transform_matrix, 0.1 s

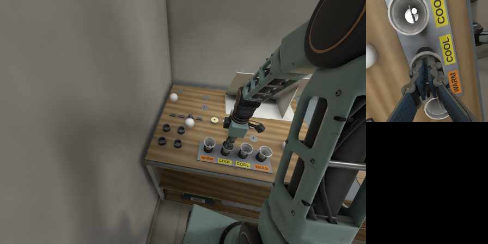R 408 85 91, -4 0 -100, -99 -15 4, 5. Base. Camera -7 161 693, 61 22 -77, 34 -94 0
matrix: 0.145 -0.989 -0.038 0.408 -0.989 -0.146 0.000 0.085 -0.006 0.037 -0.999 0.091; gripper: 0.005
base: 0.000 0.000 0.000

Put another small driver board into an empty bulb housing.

matrix: 0.145 -0.989 -0.039 0.408 -0.989 -0.145 -0.001 0.085 -0.004 0.038 -0.999 0.094; gripper: 0.007
